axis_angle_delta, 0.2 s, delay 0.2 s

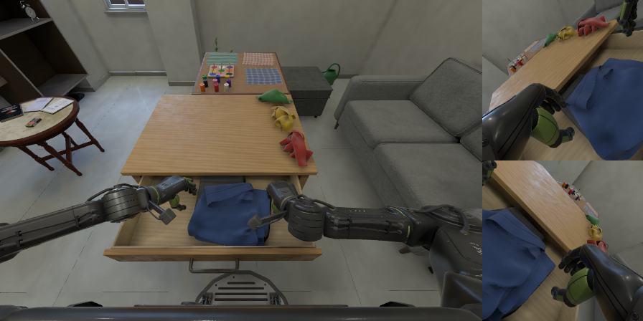R 362 -105 805, 14 -4 -99, 98 17 13, 36, tips 15 21 124, 21 73 125, 4 72 125, -13 73 122, -28 75 109. L 381 180 797, 8 -15 -99, -91 40 -14, 41, tips 15 -19 124, 21 -74 125, 4 -75 125, -12 -75 122, -28 -77 109. Base. Head 0 50. Camera 98 1 1337, 64 0 -77, 0 -100 0

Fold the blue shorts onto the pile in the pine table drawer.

right gripper: 3.6; thumb: 0.0 0.0 0.0; index: 0.0 0.0 0.0; ring: 0.0 0.0 0.0; little: 0.0 0.0 0.0
left position: 2.1 -1.5 -0.3; rotation: 0.01 -0.16 -0.99 13.1; gripper: 4.1; thumb: 0.0 0.0 0.0; index: 0.0 0.0 0.0; middle: 0.0 0.0 0.0; ring: 0.0 0.0 0.0; little: 0.0 0.0 0.0
base: 0.0 0.0 0.0
